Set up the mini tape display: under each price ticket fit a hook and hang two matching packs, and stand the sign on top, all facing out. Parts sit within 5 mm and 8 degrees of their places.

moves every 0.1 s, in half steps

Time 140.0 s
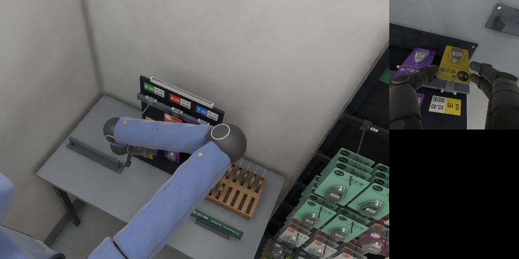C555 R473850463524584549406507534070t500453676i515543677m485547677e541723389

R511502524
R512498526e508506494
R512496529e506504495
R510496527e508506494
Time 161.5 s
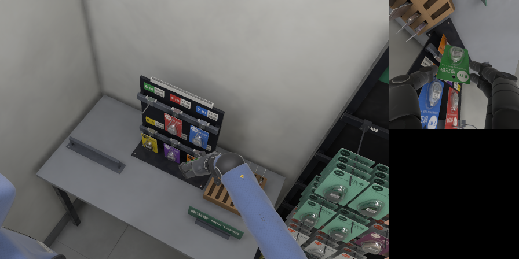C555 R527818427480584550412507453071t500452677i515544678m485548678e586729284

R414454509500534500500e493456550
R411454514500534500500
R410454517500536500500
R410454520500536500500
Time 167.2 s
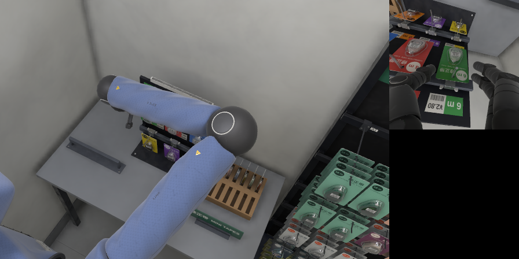C555 R476794470522584550405506532084t500446677i515553678m485553678e536678369

R475488446
R477492432500496500500t500499500i500501500m500502500e506486475
R500508423497488500500
R529526416495478496500m500501500
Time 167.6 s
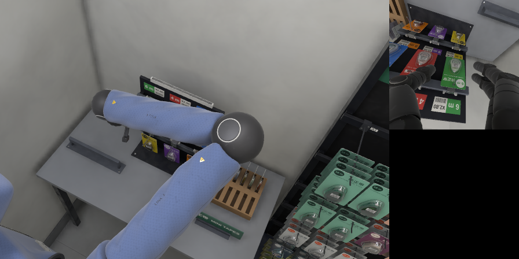C555 R474794454520584551404507526086t500445677i515553678m485554678e539675363

R555538419493472498500t500499500i500501500
R565542427492470499500e601552397
R573540433492468499500e593546383
R574534442493468498500e589554379
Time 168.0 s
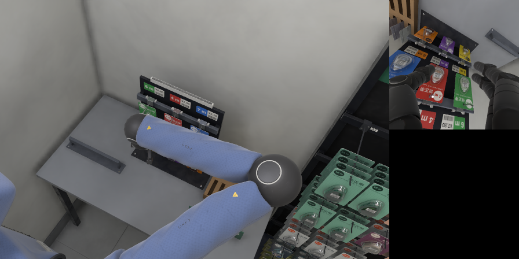C555 R490803439510586550401510502087t500445677i515554678m485554678e559685342

R579532451493468498500e587572375
R585532459493468498500e578580374
R595530470495468496500e567578375
R599526476495468496500e552572386
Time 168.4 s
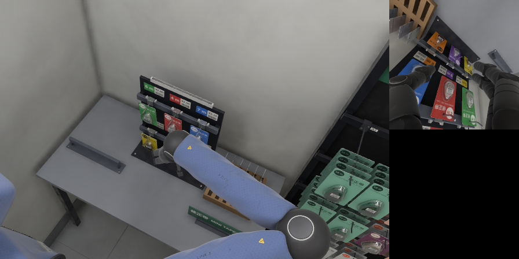C555 R510811431500588548403512478087t500445677i515554678m485554678e575700315

R601526482493468498500e539562399
R603524488492468496500e531560417
R604522495494468495500e525560434
R602520499496468495500e518548447
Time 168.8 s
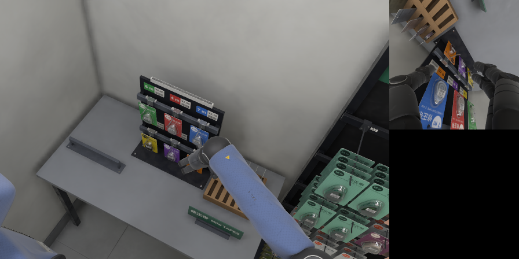C555 R533817428491590542412513454087t500445677i515554678m485554678e582712297

R602522504495470496500e511530467
R604520505495470496500e508530484
R605520507494470495500e511540494
R606522508495470494500e507530510
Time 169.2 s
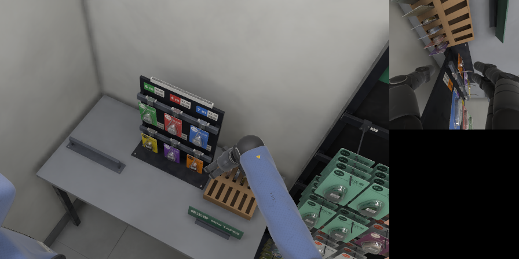C555 R557822429484592535426512434087t500445677i515554678m485554678e584720293

R604522510495470494500e501508524
R603520511495470494500e499506536
R602522509494472495500e501520544
R602524509495472496500
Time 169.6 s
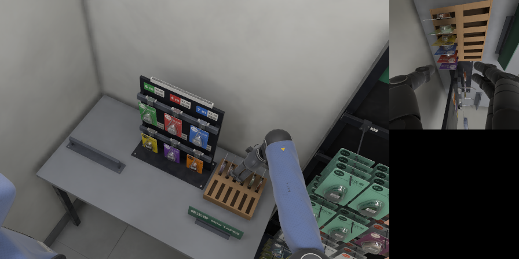C555 R580828431478594527443510418087t500445677i515554678m485554678e584722300

R602526506495470494500
R602526504495468494500e492510573
R590528503495472494500e492520576
R576532501495476494500
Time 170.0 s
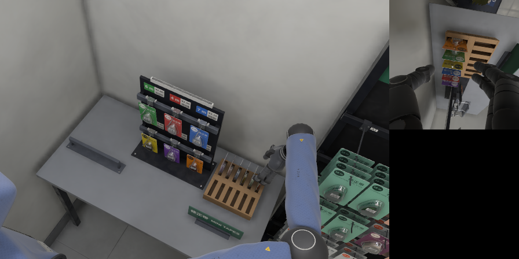C555 R602836432475595518463508407087t500445677i515554678m485554678e583724313

R549532499496484495500
R520530500e498528531
R502522499e502530516
R496510498500500497500e503528508
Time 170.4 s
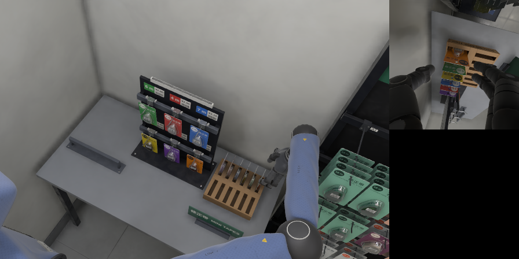C555 R607842432476596516468507405087t500445677i515554678m485554678e582728320

R496502498
R496500501
hold
hold
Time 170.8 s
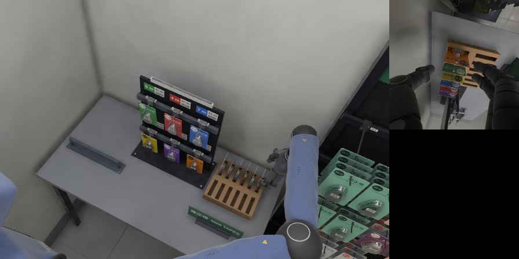C555 R607843432476596516468508405087t500445677i515554678m485554678e583730320

hold
R498510497
R496524495
R495536496500502500500
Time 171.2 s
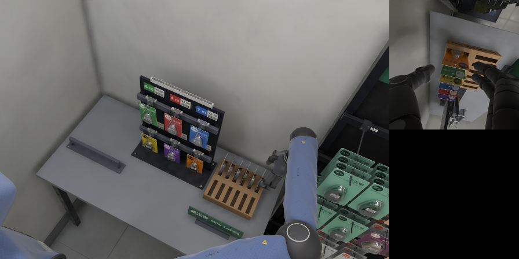C555 R606847431476596516468508405087t500445677i515554678m485554678e583731320

R494542499
R494538499
R497528500
R497516500
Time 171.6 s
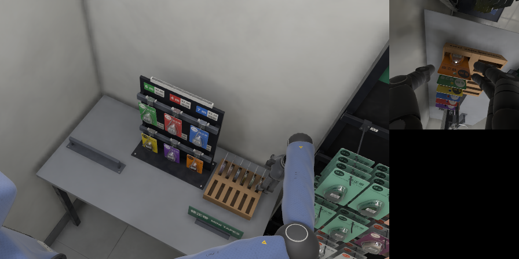C555 R606855431476596516468508406087t500445677i515554678m485554678e583736321

R496508498
R497502500
hold
R497496500
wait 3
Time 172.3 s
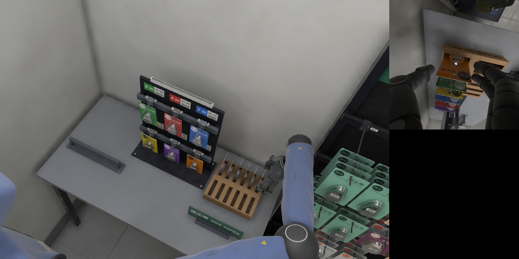C555 R606856431476596516468508406087t500445677i515554678m485554678e583737321

R499494498
R499494496500502500500t500504500i500496500m500496500
Rt500505500i500495500m500495500
Rt500505500i500495500m500495500
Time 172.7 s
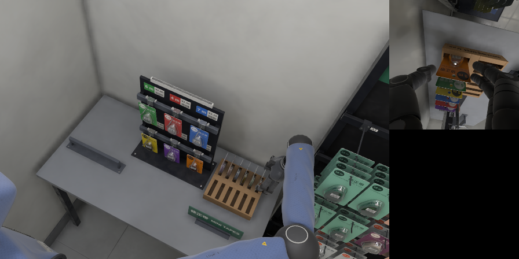C555 R606856431476596516467508406080t500448677i515550678m485550678e584737320

R497496500t500505499i500495499m500495499
Ri500498499m500498499
Rt500503500i500497500m500497500
hold
Rt500505500i500496500m500494500
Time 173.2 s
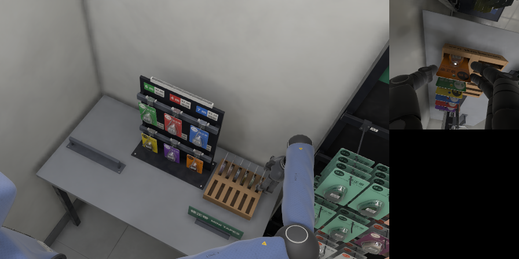C555 R606856431476596516467508406074t500451676i515547677m485548678e584737320

hold
hold
R497486500
R497472500
R497456500
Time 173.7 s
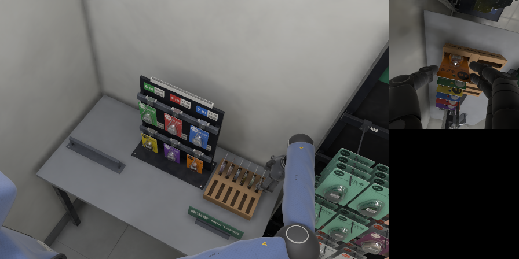C555 R606854431476596516467508406070t500453676i515543677m485548678e584736320

R496446498
R498440497
R496436495
R485438476498506501500e500472477
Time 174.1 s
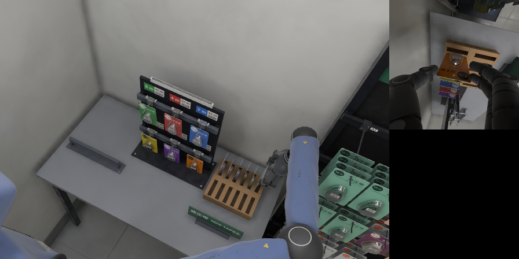C555 R606841431477596517467508406070t500453676i515543677m485548678e583730317

R473444453498512501500
R461462427500518500500
R450484413500524500500
R441496424498530501500
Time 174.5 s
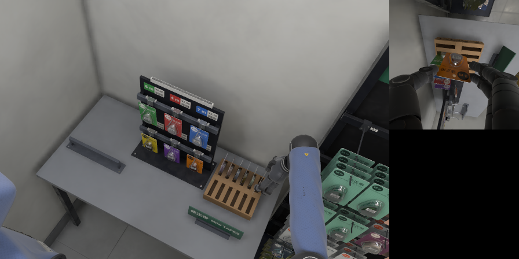C555 R599833416480596519454508411070t500453676i515543677m485548678e586729296

R433500447500534503500
R431504474500534503500
R431506491500536503500e501512467
R430506500500536500500
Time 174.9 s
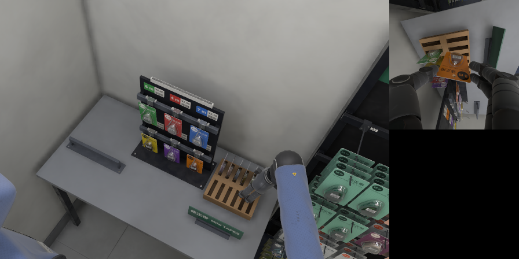C555 R585835410485596524432508427070t500453676i515543677m485548678e587733282

R426506498500536500500
R415506506501536502500
R406506515501538502500
R400508522501538502500e500496537
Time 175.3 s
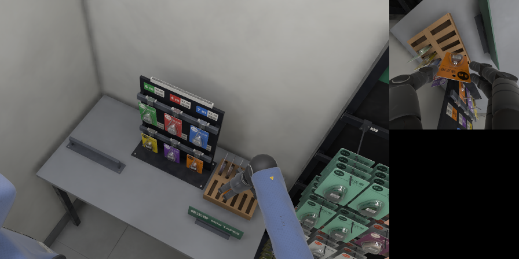C555 R567836411493596528414508450070t500453676i515543677m485548678e587735282

R396508528501536502500e499490553
R397506529501536502500e497490567
R399506528498536501500
R404506529500536503500
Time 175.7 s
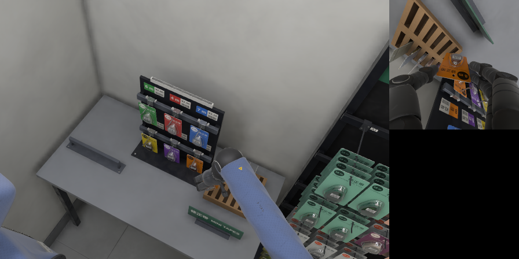C555 R545839418501596529403508476070t500453676i515543677m485548678e586732297

R412506529501536502500
R419504525501538502500e484490592
R430502523500538500500e481482589
R442502519500538500500
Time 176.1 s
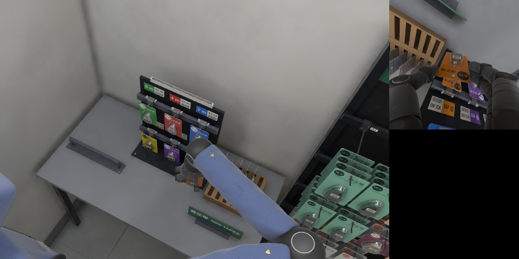C555 R527840424508596528400507504070t500453676i515543677m485548678e583728318

R456500515500536500500
R473500510500532500500
R487502510500528500500
R496510515500518500500
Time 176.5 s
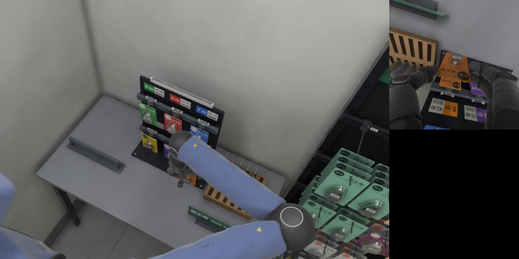C555 R521841427515596525405507529070t500453676i515543677m485548678e579727331

R501514522500508500500
R502512516
R500504507
R500500503502500499500
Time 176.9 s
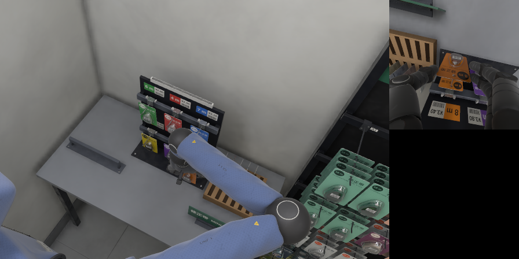C555 R522844430516596525406507532070t500453676i515543677m485548678e578728335

hold
R497498500
hold
hold
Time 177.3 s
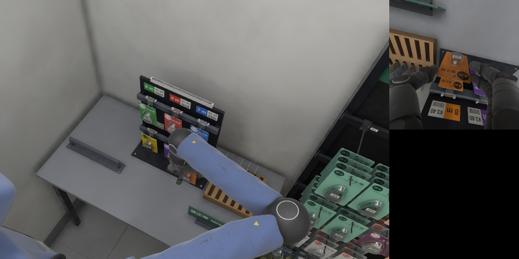C555 R522845431516595525406507533070t500453676i515543677m485548678e578729335

R499504506502500499500
R501512514506500498500e501510502
R503514518
R506510518
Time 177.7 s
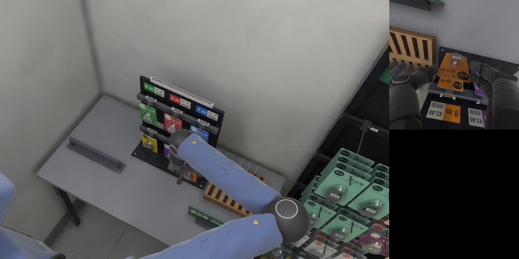C555 R523847433517595527406507533070t500453676i515543677m485548678e578730336

R506508518502498499500
R506506518
R508504517502500499500
R509504518503500498500
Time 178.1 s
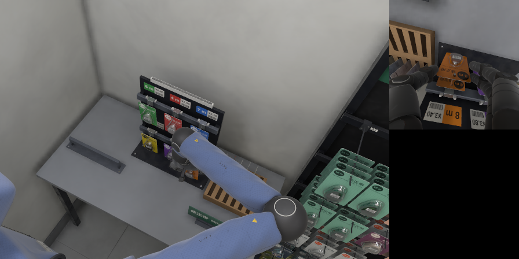C555 R525849437517594528406508532070t500453676i515543677m485548678e577731338

R508500521506500498500
R508498521t500502500m500496500
R504496512503500498500t500501500m500499500
Rt500499500i500501501m500501500
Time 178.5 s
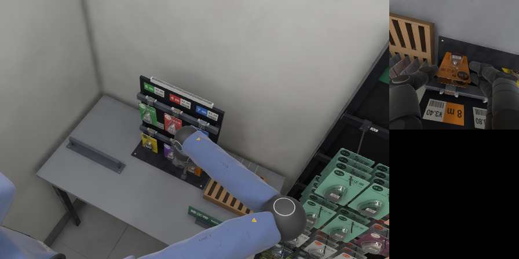C555 R527850441518594530406508532070t500453676i515543677m485548678e577733338

Rt500498500i500503501m500502500
Rt500496500i500504501m500503500
Rt500495500i500505500m500504500
Rt500495500i500506500
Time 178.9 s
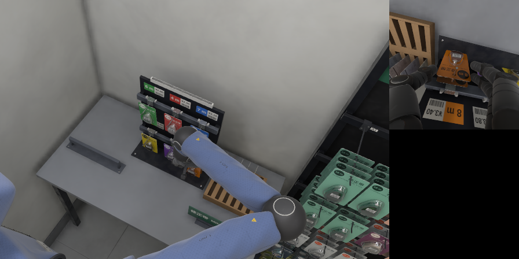C555 R527850441519593531406508532078t500449676i515547678m485551678e577733338

Ri500505500
Ri500504500
hold
hold
hold
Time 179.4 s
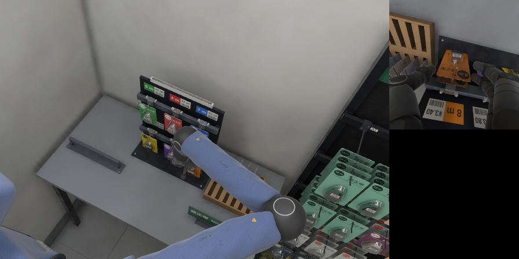C555 R527850441519593531406508532084t500446676i515552678m485553678e577733338

R489494486
R484490472500498500500t500498500i500502500m500501500e505494484
R487486462500492500500
R493484460500482500500t500499500
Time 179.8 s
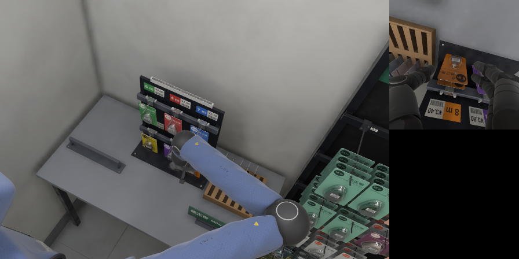C555 R525848436518593532405508530086t500445676i515554678m485553678e578731335

R507486470498472501500m500501500
R517488482500466503500
R522488489501466502500
R523486490501464502500
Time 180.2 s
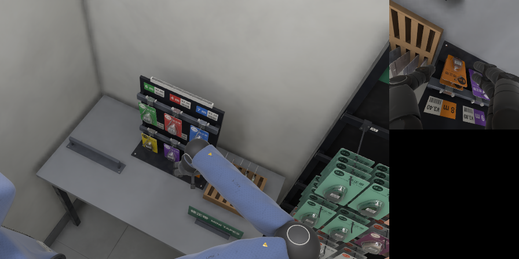C555 R529846431508593535400508503087t500445676i515554678m485554678e583733320

R523486490501464502500e514506435
R524486489501464502500
R528486491501464502500
R534488495500464503500
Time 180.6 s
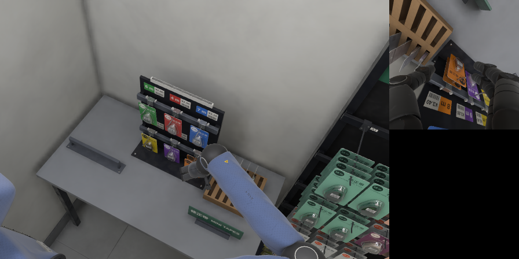C555 R534843430499593536402507479087t500445676i515554678m485554678e586734307

R546486498498464501500
R553484501500464500500
R560484503501464502500e503500468
R566484505501464502500e502496476
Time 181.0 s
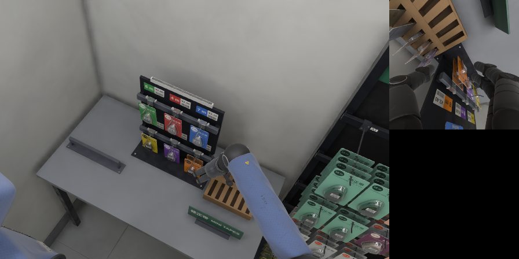C555 R548840430486593534414505450087t500445676i515554678m485554678e587734299

R570484507500464500500e502498489
R573486508500466500500e500496500
R579488509500464500500e498492514
R582488509500464500500e496490525
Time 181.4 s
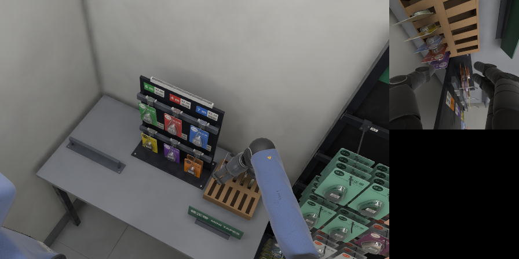C555 R565838432476593529431504428087t500445676i515554678m485554678e586733299

R586488511502466499500e495490534
R588490511502466499500e493488545
R591492512500464500500e489484563
R593496511499466498500e485482576
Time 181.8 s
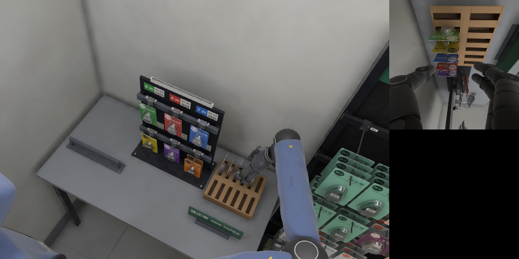C555 R585837434468592522453504412087t500445676i515554678m485554678e585729309

R583498511500470497500
R569504509500474497500
R542514506500484497500
R516524501499494498500
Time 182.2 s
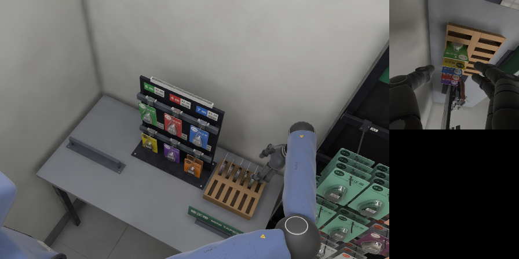C555 R598840436465592517468505405087t500445676i515554678m485554678e582727322

R500520497
R497508500
R497502500
hold
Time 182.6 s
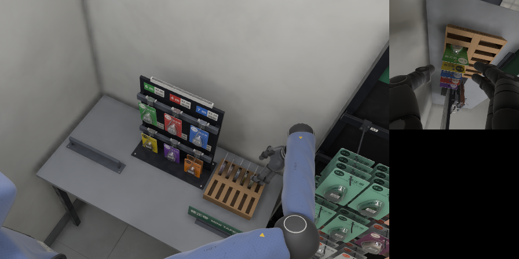C555 R599843435465592516468504405087t500445676i515554678m485554678e581729324

hold
hold
R496510498
R498526497
R499540498
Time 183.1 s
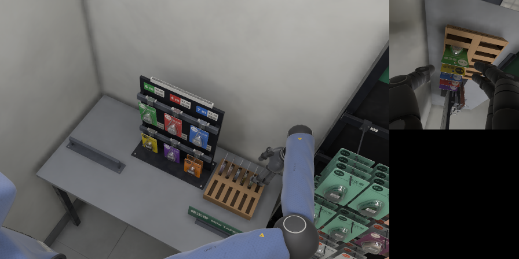C555 R598846435465592516468504405087t500445676i515554678m485554678e582730324

R497544500
R496538498
R496528498502500499500
R497516500
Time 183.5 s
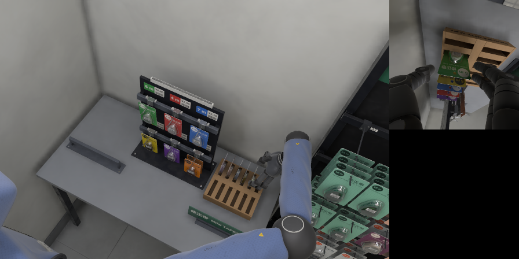C555 R598855435465592516468505405087t500445676i515554678m485554678e582735325

R496510498
hold
hold
R497496500
hold
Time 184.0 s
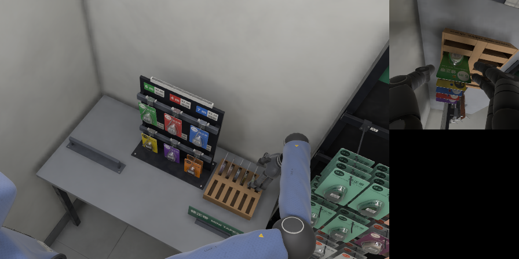C555 R598857435466592517468505405087t500445676i515554678m485554678e582736325

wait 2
R499494498
R499494498500498500500t500504500i500496500m500496500
Rt500505500i500495500m500495500
Rt500505500i500495500m500495500
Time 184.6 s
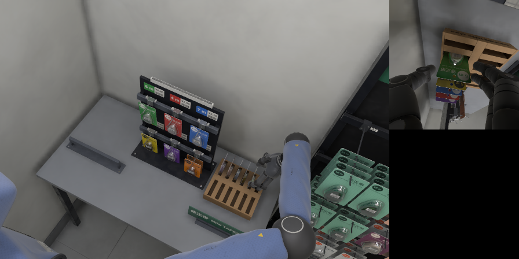C555 R598857435465592516469505405081t500447676i515551678m485551678e582736326

R498496497t500505500i500495500m500495500
Rt500505498i500495498m500495498
Rt500503500i500498500m500497500
R497496500t500503500i500499500
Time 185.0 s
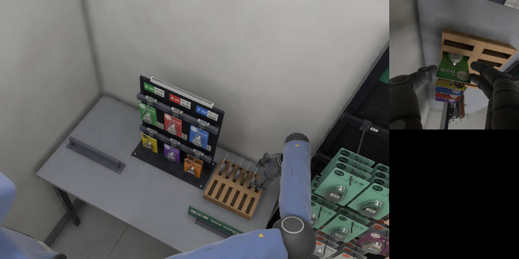C555 R599857435465592516469505405073t500451676i515546677m485548677e582736325

Rt500505500i500497500m500495500
hold
hold
R497486500
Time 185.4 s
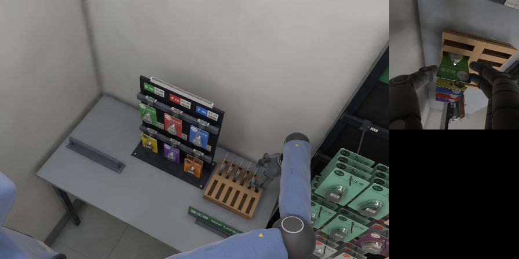C555 R598857435465592516469505405070t500453676i515544677m485548678e582736325

R497472500
R496456498
R498446497e495474506
R497438500
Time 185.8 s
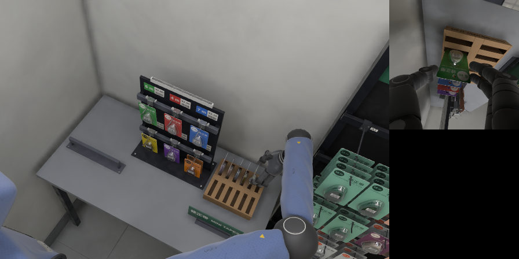C555 R598850435465592516469505405070t500453676i515543677m485548678e582731324

R496432498
R492426489498506501500
R486418478498512501500
R474416462500520500500
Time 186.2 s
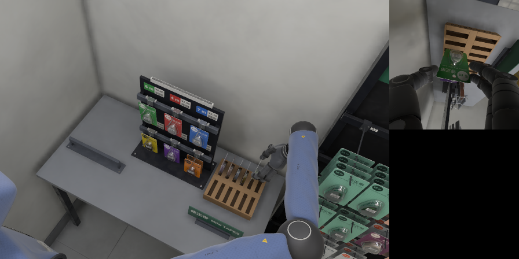C555 R597833433466592518464505407070t500453676i515543677m485548678e582724317

R460418453500528500500
R436432461500532500500
R413446477498534501500e508504427
R401460491500532503500e503502448
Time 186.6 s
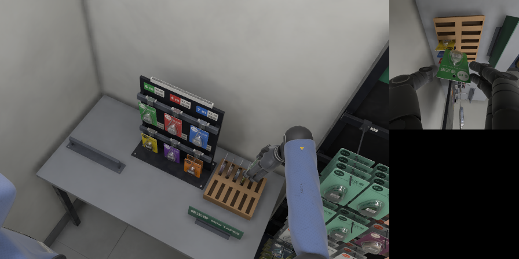C555 R585818425472593525443505418070t500453676i515543677m485548678e585723296

R396464498501532502500
R395470496501532502500
R395472493500532503500
R392472493500534503500e501500484
